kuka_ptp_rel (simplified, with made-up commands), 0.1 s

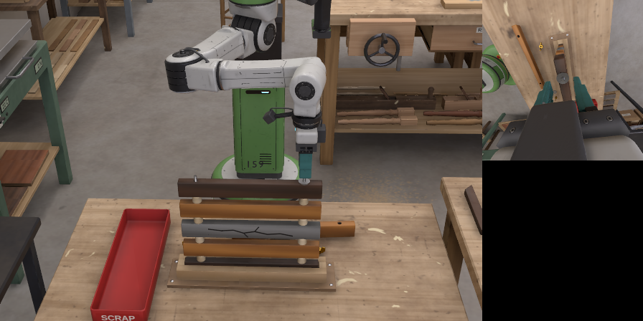R joints 30 92 -82 109 95 -97 -11, 831 145 1094, 0 0 -100, 100 0 0, 43. Torso joints 455. Base. Camera 2206 86 1967, -85 -6 -53, -6 100 -2

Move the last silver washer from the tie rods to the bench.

PTP_REL {A1 0.16, A2 -0.53, A3 -0.45, A4 0.37, A5 -0.61, A6 0.27, A7 0.12}
